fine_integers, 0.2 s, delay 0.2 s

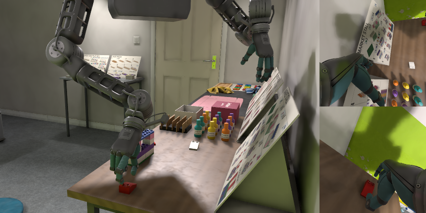R 474 -216 34, 10 -7 -99, 76 -64 12, 37, tips 15 11 113, 15 83 114, 6 44 74, -10 41 66. L 302 305 308, -46 0 -89, -89 0 46, 96, tips 15 12 123, 21 -106 124, 4 -106 125, -13 -107 122. Base. Camera 1121 -364 390, -91 34 -22, 34 94 2
47425,-21599,3407,27474,12853,906,3734,1545,1098,11274,1544,8282,11384,611,4382,7425,-992,4064,6594,30184,30520,30789,19542,-19545,-4769,9600,1506,1198,12309,2111,-10566,12423,399,-10620,12530,-1256,-10690,12154,0,0,0

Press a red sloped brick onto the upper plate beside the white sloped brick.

47115,-21527,726,27420,12974,913,3690,1624,1177,11278,1547,8311,11348,612,4382,7435,-990,4063,6603,30187,30518,30791,19543,-19545,-4769,9600,1504,1198,12309,2112,-10566,12424,399,-10620,12530,-1256,-10691,12154,-7,5,-1
